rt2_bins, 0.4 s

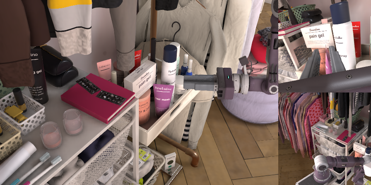R 571 49 165, 75 65 -7, 65 -76 0, 23. Camera 82 695 798, 57 -50 -65, -66 -75 0

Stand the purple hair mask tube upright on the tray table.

0 117 119 139 118 140 128 118
